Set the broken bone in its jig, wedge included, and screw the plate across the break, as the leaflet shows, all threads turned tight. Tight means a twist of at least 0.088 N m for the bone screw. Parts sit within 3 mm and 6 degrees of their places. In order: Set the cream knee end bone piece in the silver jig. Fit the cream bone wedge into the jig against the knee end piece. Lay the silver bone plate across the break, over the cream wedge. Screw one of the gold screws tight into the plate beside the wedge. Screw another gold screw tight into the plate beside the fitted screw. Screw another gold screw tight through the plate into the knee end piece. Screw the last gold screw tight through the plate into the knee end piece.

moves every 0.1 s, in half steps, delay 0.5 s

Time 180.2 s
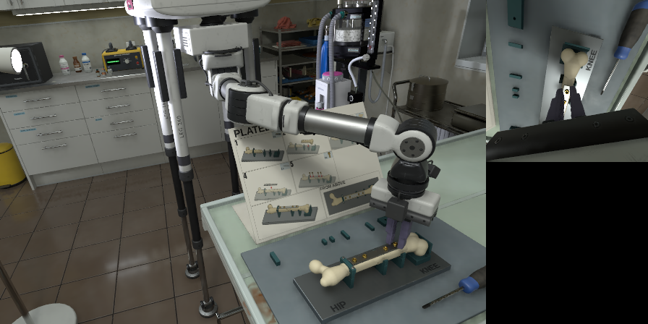C526 R569621380500600501580501440012e498556434

R500500500500456502500
hold
hold
R500500500500500500488
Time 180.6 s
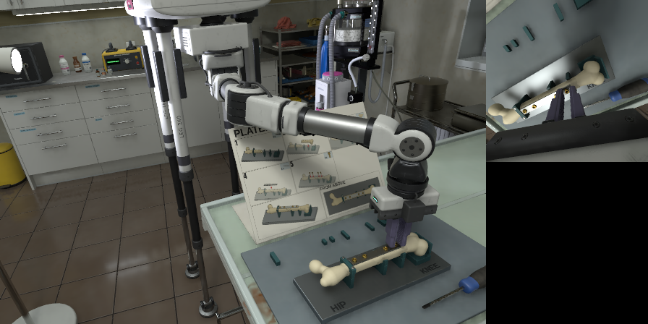C526 R569621379500600500598500519012e497557433

hold
hold
hold
hold
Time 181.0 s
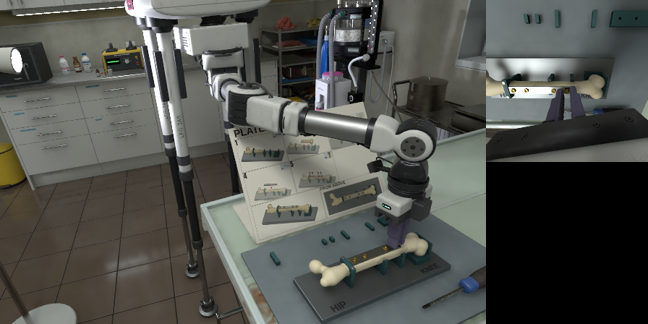C526 R569621380499600501583500556012e498557434

hold
R500500500500508498500
R500500500500548498500
R500500500500590500500
R502500500500608500500
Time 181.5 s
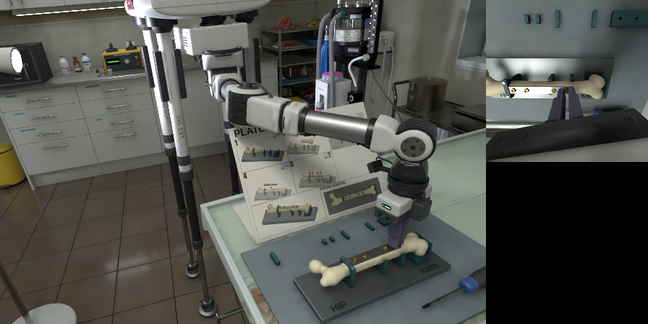C526 R569621379499600501583500556007e498557434

R502500500500612500500
R502500500500612500500
R502500500498612500500
R502500500498614498500
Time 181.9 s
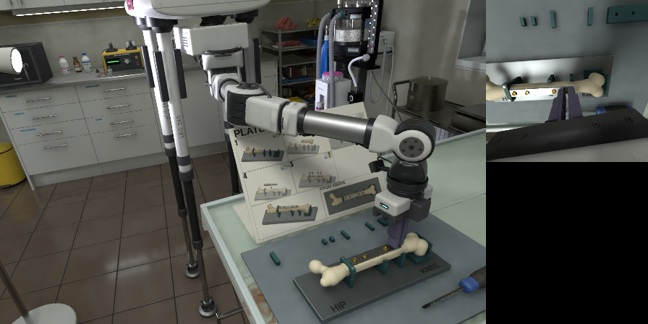C526 R569621379500600501590500543007e497557433

R502500500498614498500
R502500500500612498500
R502500500500612500500
R502500498500614500500
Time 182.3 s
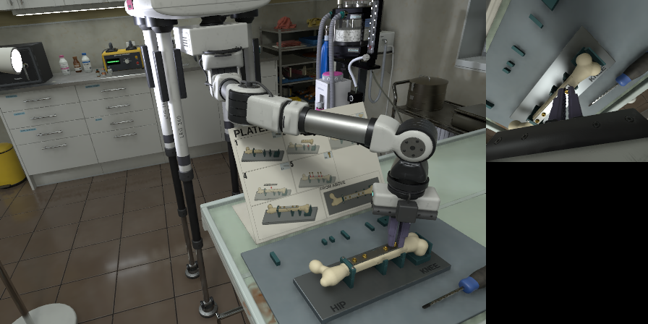C526 R569622380499600501589501454007e498557434

R500500498498614500500
R500500498498612498500
R500500500498612500500
R500500500498614500500
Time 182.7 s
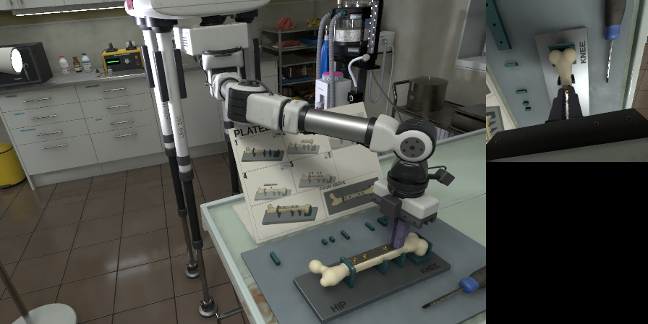C526 R569622380499600501536501407007e498556434

R500500500498614500500
R500500500500614500500
R500500500500612500500e506488501
R500500500500612500500
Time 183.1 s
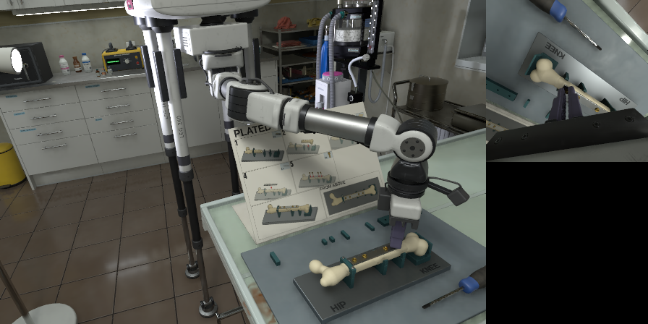C526 R569622380500600501454501411007e498555434

R500500500498614500500
R500500500500614500500
R500500500500612500500
R500500500500612500500
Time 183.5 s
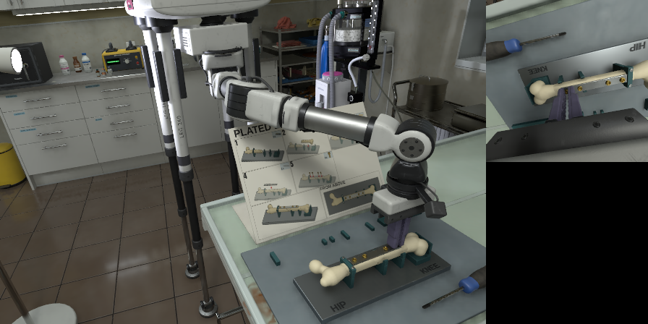C526 R569622380500600501403500475007e498554434

R500500500500614500500
R500500500500614502500
R500500500500606502510
R500500500500566500506
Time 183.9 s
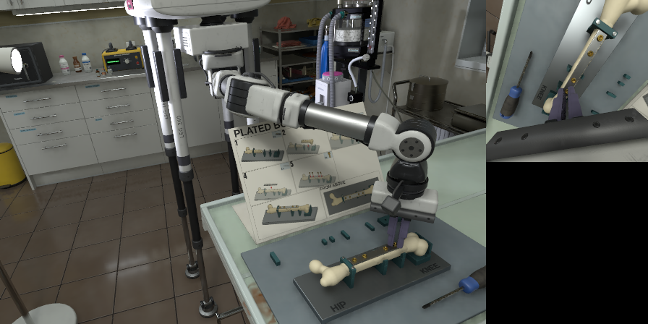C526 R569622380500600501417500555007e499552434

R500500500500524500500
hold
hold
R500498500
